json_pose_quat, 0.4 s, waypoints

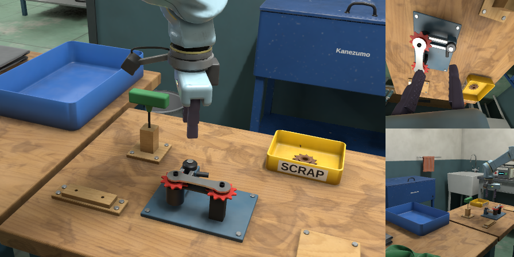R 585 -235 945, 0 0 -100, 89 46 0, 42. Camera -14 -439 1272, 83 27 -48, 33 -94 4
{"arm": {"position": [0.585, -0.235, 0.945], "rotation": [0.001, -0.520, -0.854, 0.000], "gripper": 0.042}}

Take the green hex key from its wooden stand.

{"arm": {"position": [0.615, -0.198, 0.959], "rotation": [0.001, -0.085, -0.996, 0.001]}}
